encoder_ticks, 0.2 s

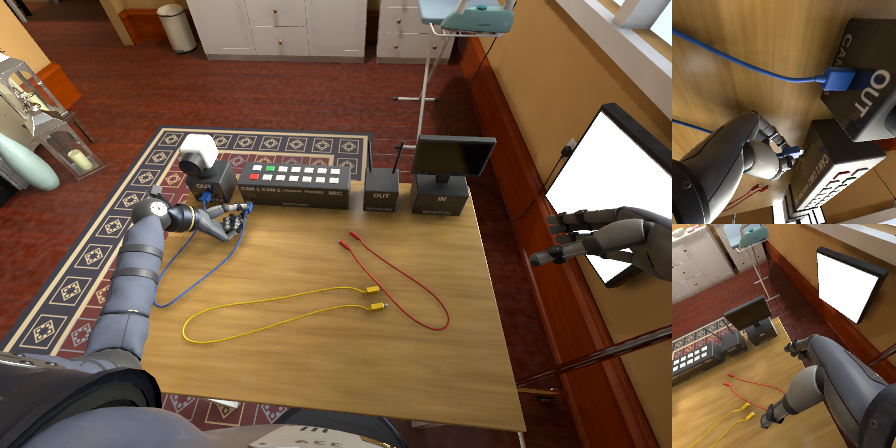R joints 8 76 5 146 69 -73 107, 420 -243 1065, 15 71 -69, 82 -48 -31, 96, tips 15 -12 123, 21 106 124, 4 106 125, -13 107 122, -28 104 102. L joints 6 25 16 83 64 -74 119, 571 341 805, 75 -65 -12, 13 -4 99, 0, tips 14 -36 124, 16 -57 126, 7 -45 63, -10 -42 56, -22 -42 51. Torso joints 703. Base. Head 12 53. Camera 142 -14 1409, 58 15 -80, 21 -98 -2
2139,2915,2100,3706,2836,1223,3269,96,15,-12,123,21,106,124,4,106,125,-13,107,122,-28,104,102,2121,2331,2233,2988,2779,1209,3406,0,14,-36,124,16,-57,126,7,-45,63,-10,-42,56,-22,-42,51,703,0,0,2048,2189,2652

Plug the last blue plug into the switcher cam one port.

2137,2915,2102,3706,2835,1222,3269,96,15,-12,123,21,106,124,4,106,125,-13,107,122,-28,104,102,2121,2332,2232,2987,2779,1210,3406,0,17,-54,117,19,-40,119,7,-45,63,-11,-42,56,-21,-42,51,703,0,0,2048,2189,2652
